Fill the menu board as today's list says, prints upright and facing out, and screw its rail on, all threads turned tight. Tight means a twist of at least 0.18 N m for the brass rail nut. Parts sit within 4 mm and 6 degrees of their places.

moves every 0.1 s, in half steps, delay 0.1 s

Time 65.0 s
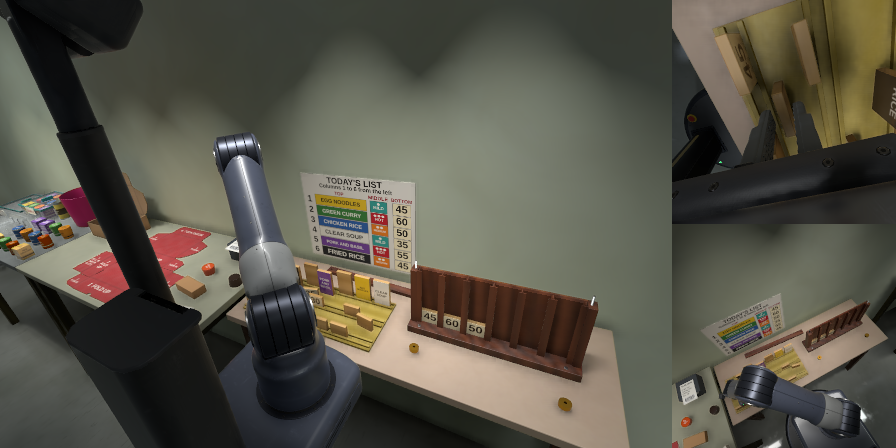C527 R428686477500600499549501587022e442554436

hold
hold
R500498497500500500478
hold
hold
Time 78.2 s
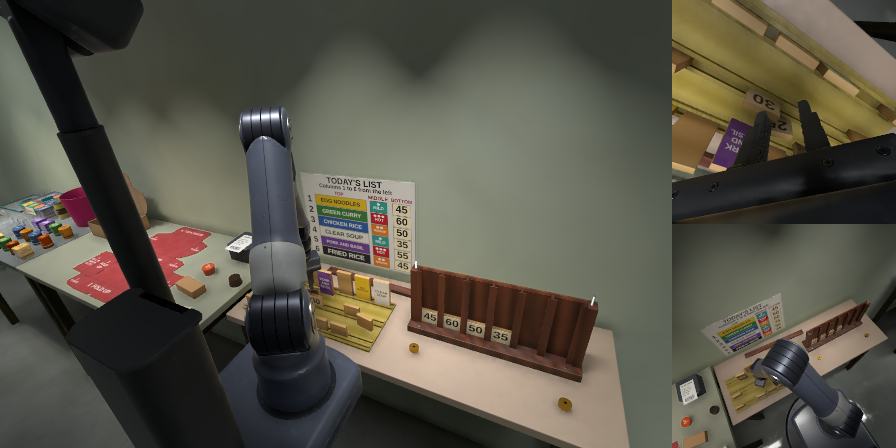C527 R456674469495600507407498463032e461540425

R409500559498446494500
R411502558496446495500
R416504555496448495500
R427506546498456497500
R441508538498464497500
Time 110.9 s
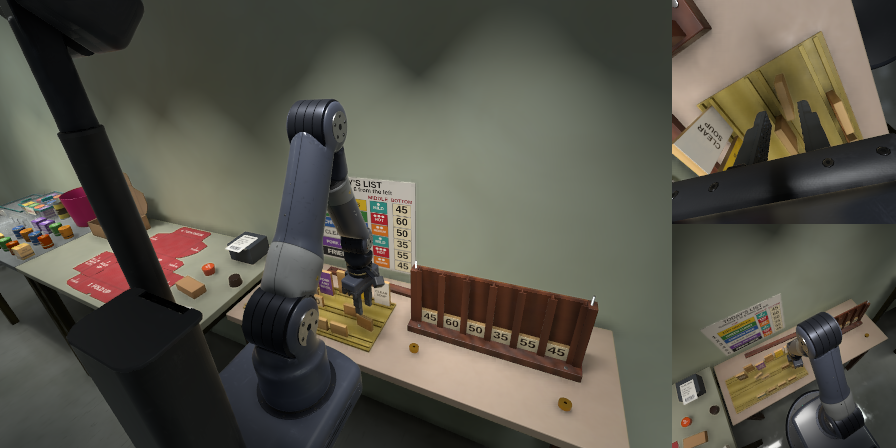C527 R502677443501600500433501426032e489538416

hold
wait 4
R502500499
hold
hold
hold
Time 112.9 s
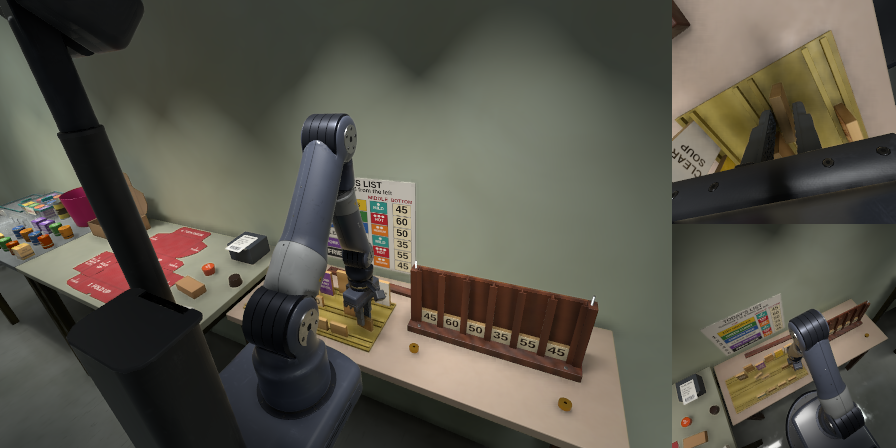C527 R502688443500600500433500426022e493546425

hold
hold
hold
hold
R500482500
R502462499
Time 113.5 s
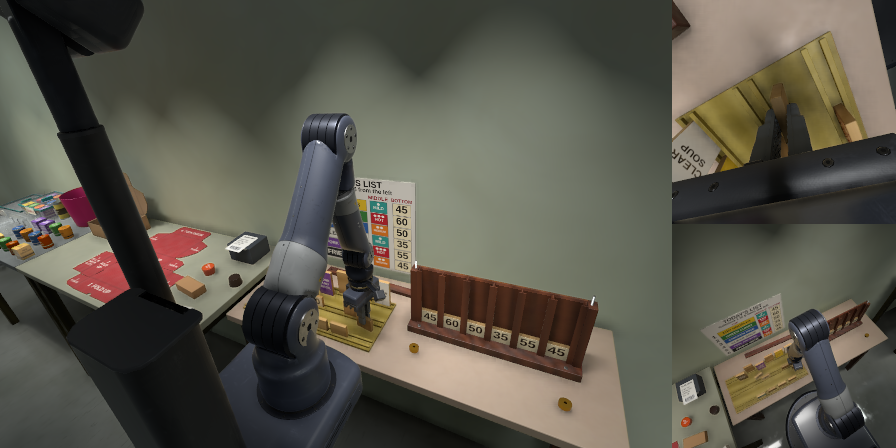C527 R502687442500600500433500426010e493546425

R506438495500512500500
R513420490500528500500
R525424483500550500500
R534438479500568500500
R540448477500578500500
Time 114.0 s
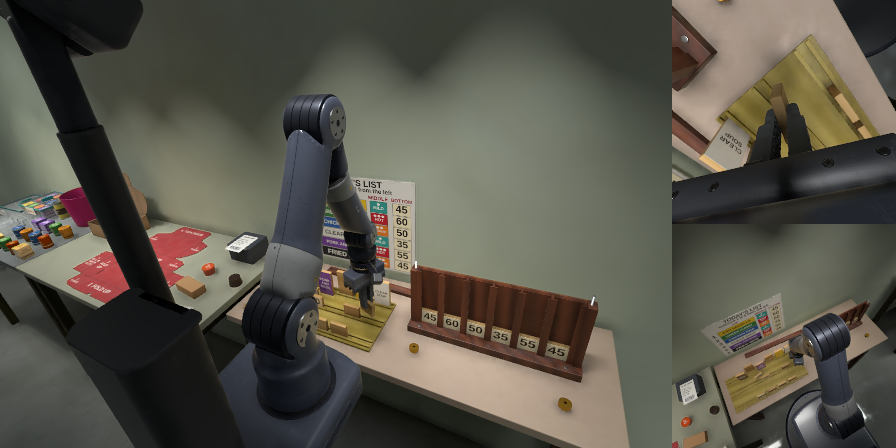C527 R506670440500600500415500447010e488535411

R540454477500576500500
R540456477500578500500
R539458478500576500500
R540456480500580500500
R540456480500578500500
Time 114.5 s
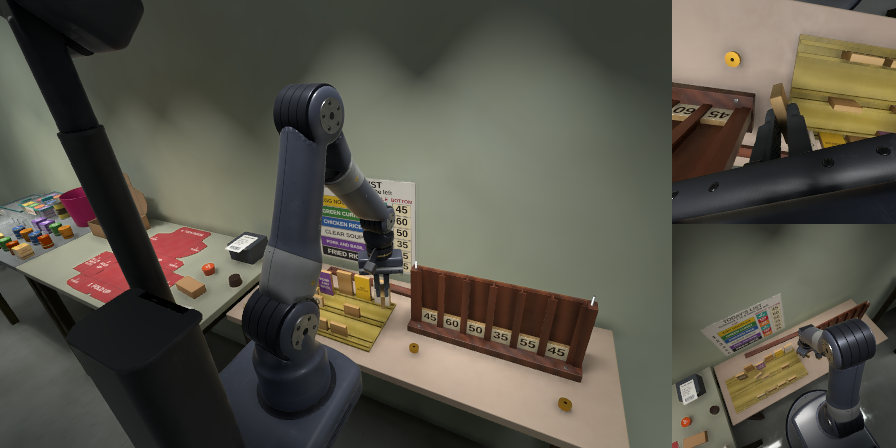C527 R517657435500600500401500517010e487529398

R541458481500578500500
R541460484500578500500
R541460484499578498500
R540460487499576498500
R540460490500578500500
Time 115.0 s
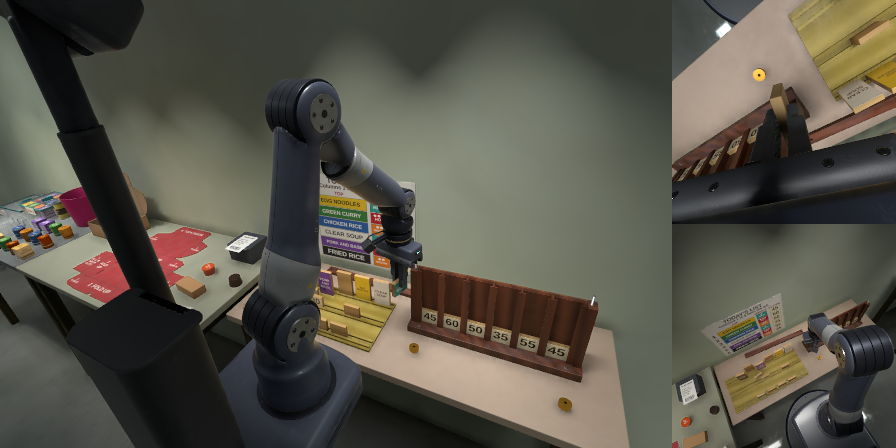C527 R528646430500600500438500579010e486526390

R541462491502578499500
R544464494502578499500
R543466500500576500500
R543470507500576500500
R545474516500574500500
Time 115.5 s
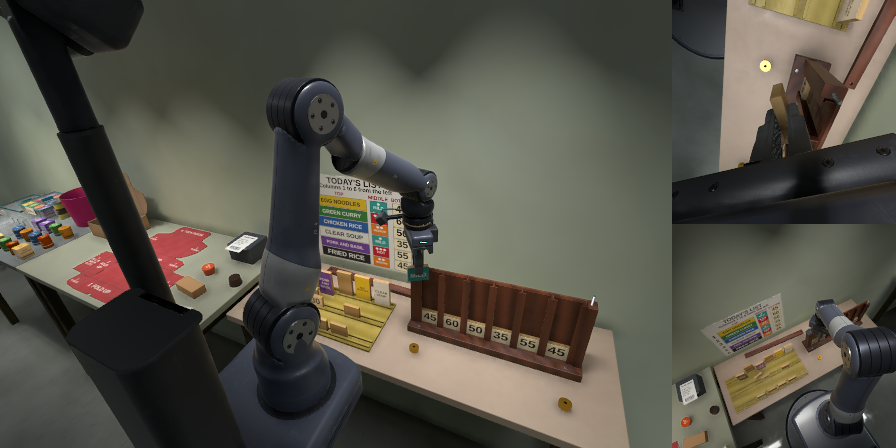C527 R540636429500600500507500600010e487526387

R543486530502566499500
R538496539502552499500
R524502537500526500500
R514504527500508500500
R505504514
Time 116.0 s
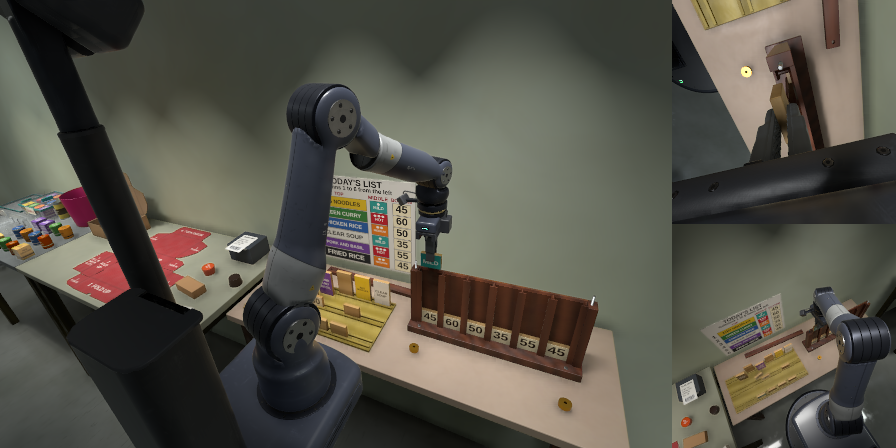C527 R549634438500600500550500587010e494529393

hold
hold
hold
hold
R499514498500500500507
R497528500
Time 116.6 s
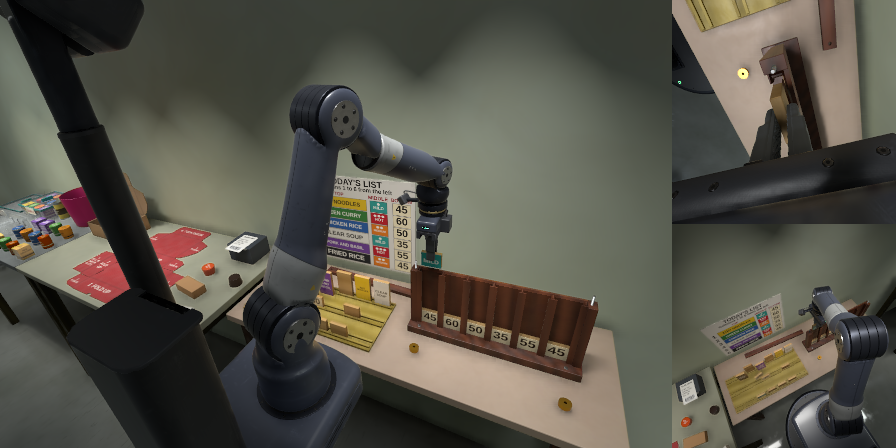C527 R550635439500600500550500587010e494530394

R498534501
R500532500
R501528502502500499500
R502520503503500498500
R505510506512500493500
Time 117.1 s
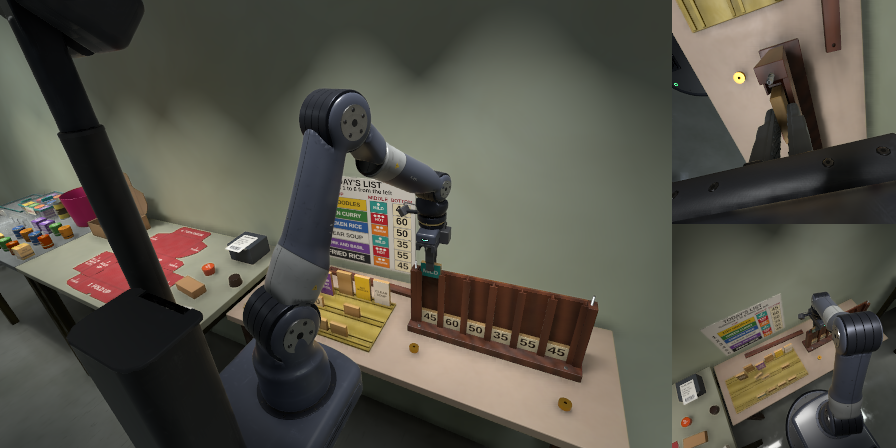C527 R549643439500600500550500587010e498532397

R506502508523500487500
R507496512531500481500
R508494517535498480500
R509492518539498478507
R509492518540500477510
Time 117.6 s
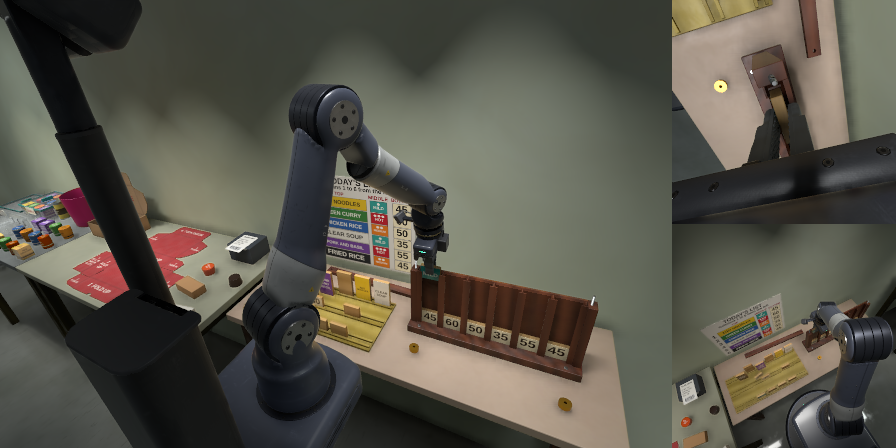C527 R549644439512597522548474584013e493528390

R508490517540500477506
R500494507538498481500
R500494507532498483500
R502494509528500484500
R502496509525500486500
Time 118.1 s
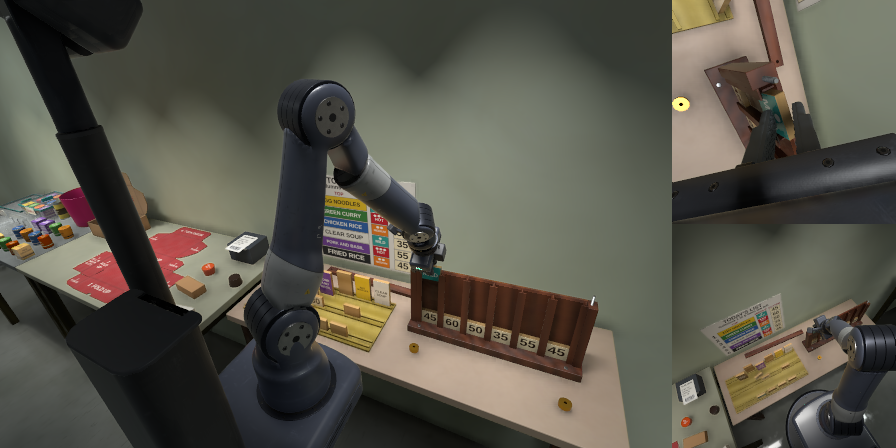C527 R550643440527584547542446573021e491526386

R500496510526498488500
R499496508526494488500
R499496508527492486500
R497496510532490486500
R497496510535490483500
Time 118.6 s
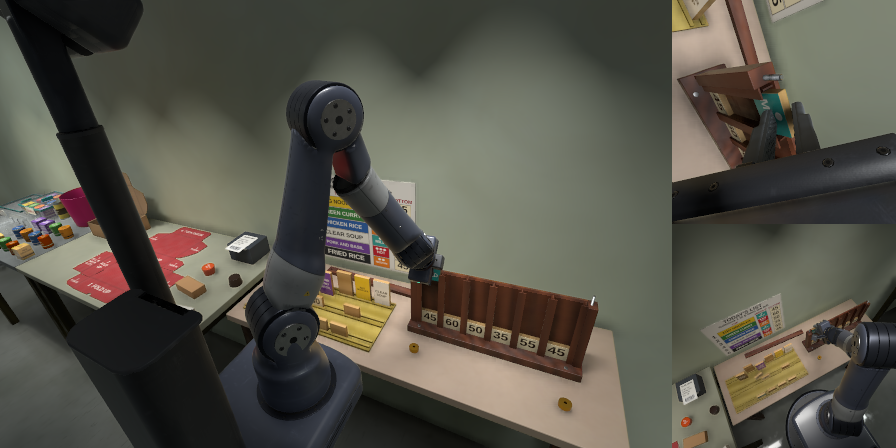C527 R550643439534568565532427560020e494527384

R503496508537490482500
R503496508538490484500
R503496508536490485500
R505496506535492483500
R505496506529494488500
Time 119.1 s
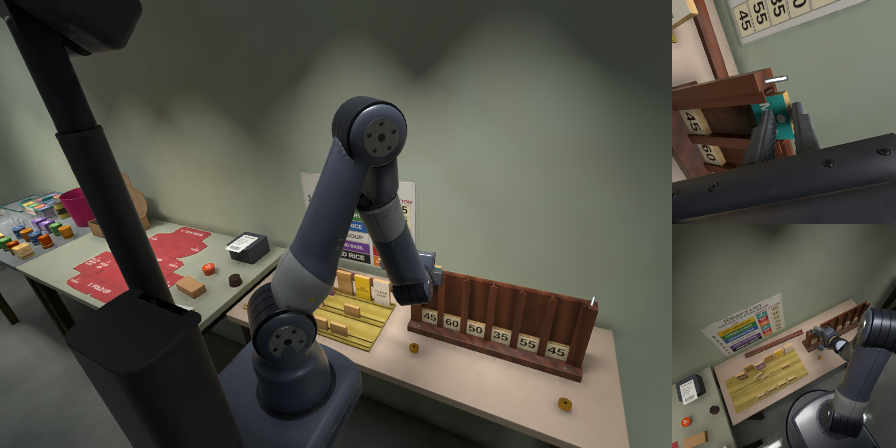C527 R549642439536539585516408536020e510535385

R505498506521494491500
R506498508512496493500
hold
hold
R506506508
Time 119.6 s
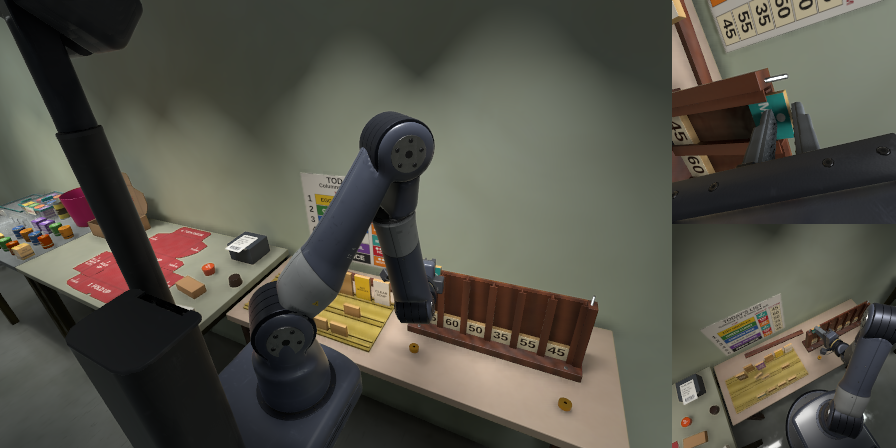C527 R549642438536527589510404525019e521542384

R506516508
R506530511
R506542511
R506552511
R506560511
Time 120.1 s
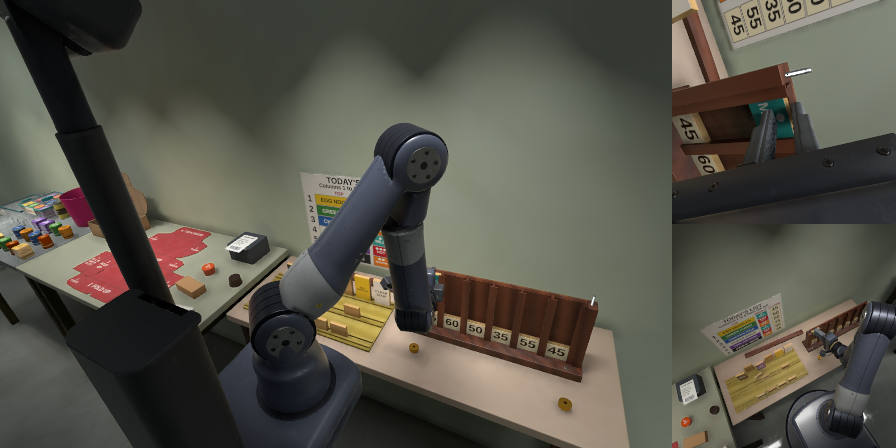C527 R549649438536527589510404525019e526547385

R506562511
R506562511
R506558511
R506552511
R506538511
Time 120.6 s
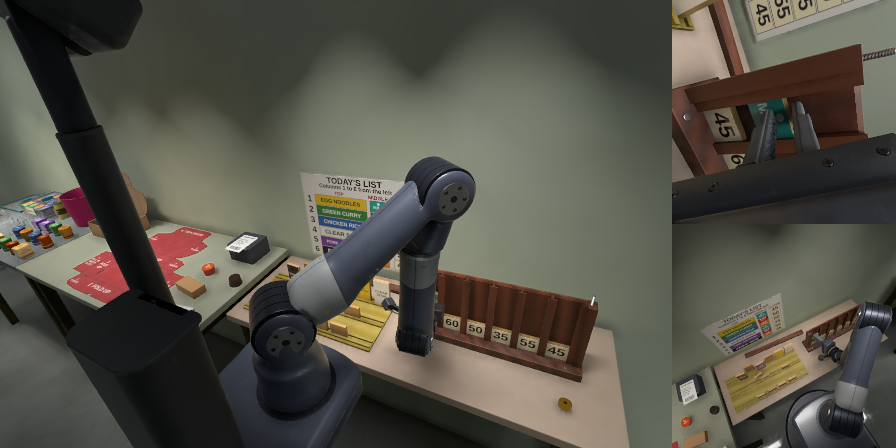C527 R549665438536527589510404525019e539564389

R506526511
R507514512
hold
hold
R498496497
R488494481499498498513
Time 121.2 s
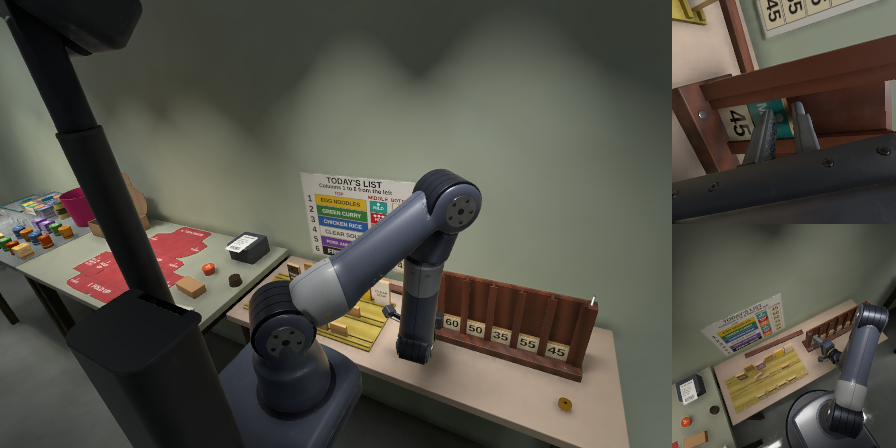C527 R549670438536527589510404525019e543571390

R474496467481490495500
R466498463461482489500
R466504476448474485500
R469510489442468484500
R468510494442460484500
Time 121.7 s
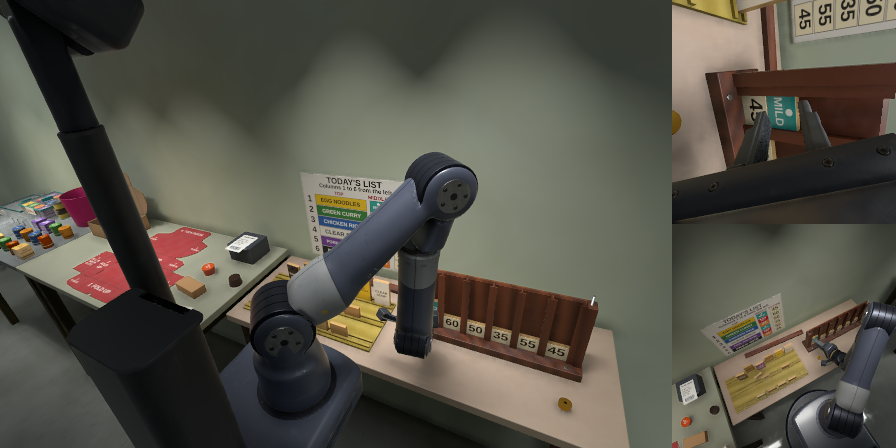C527 R543670431528546584499413549032e536558384

R465510494444456483500
R464510492449452483500
R462508494453448485500
R461506495456444486500
R456506496461440485500
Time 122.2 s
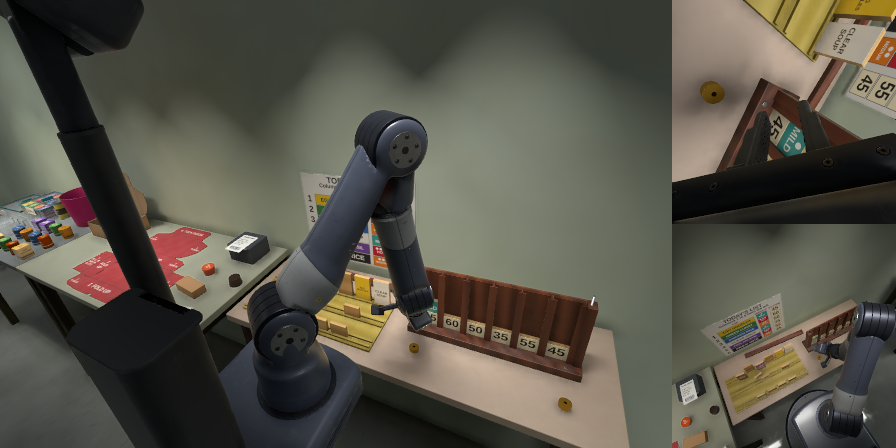C527 R533672430506580559459448575032e518541390

R456504499466436486500
R452504499470432488500
R447504500475430487500
R446504501479430486500
R442502504483426485500
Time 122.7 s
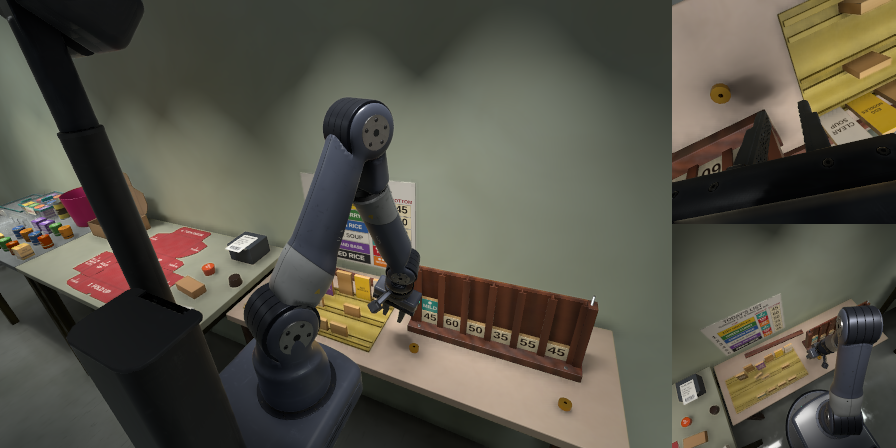C527 R520673430491595531415477547032e506536398

R440502508488426484500
R439502509492426483500
R436502512494424482500
R437502513493424485500
R435502514493424485500
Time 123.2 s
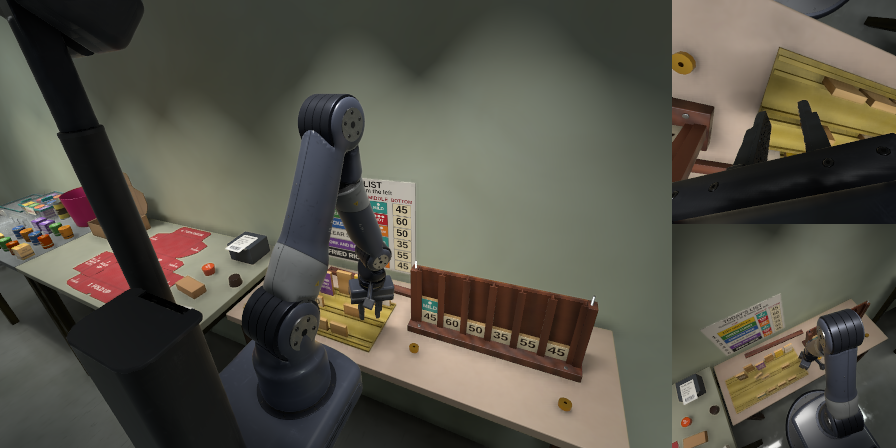C527 R504674433492599514402494481032e494534406

R437504513492426486500
R441506512493428488500
R449508512494438492500
R459508509494452495500
R472512506495466496500
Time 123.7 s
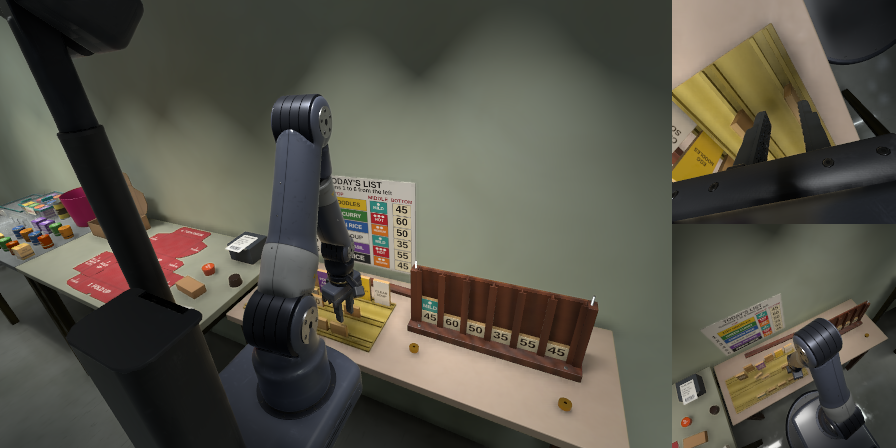C527 R488676436498600503435501424032e481535414

R482514503496478498500
R493508500500490500500
hold
R500500497500500500500
hold
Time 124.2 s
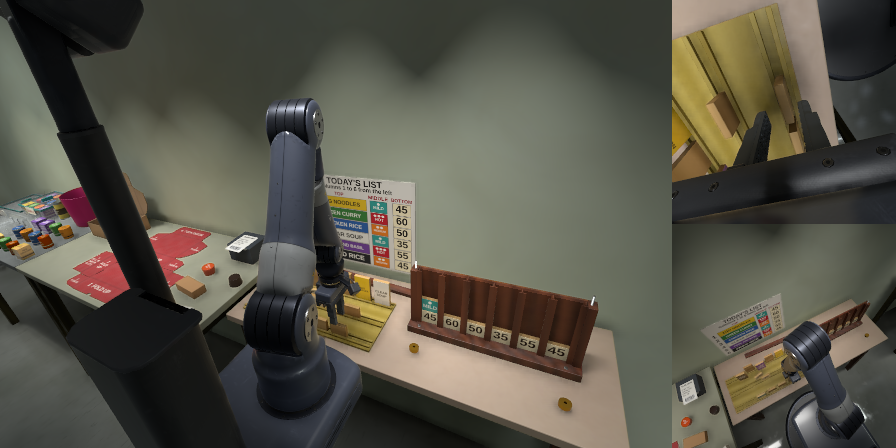C527 R483678437500600500451500413032e478537419

hold
R499510498500502500490
R499520498
R500528500500502500500
R500532500
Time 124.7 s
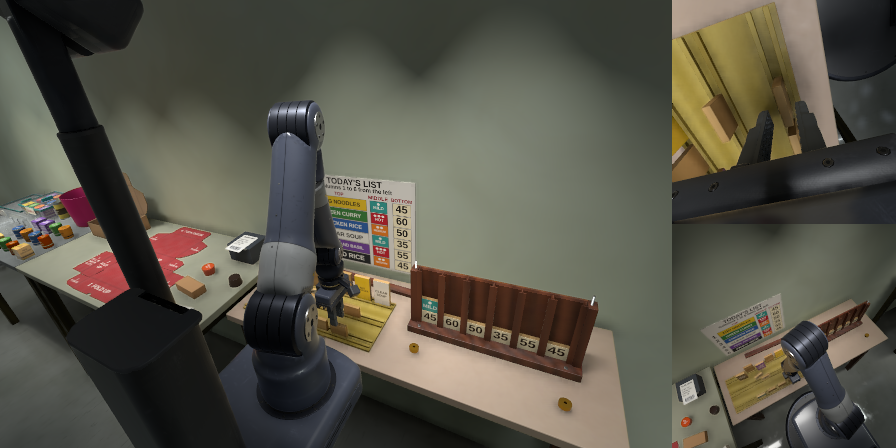C527 R483680437500600500450500413023e479538421

R500532500
R499524498
R499512498
hold
hold
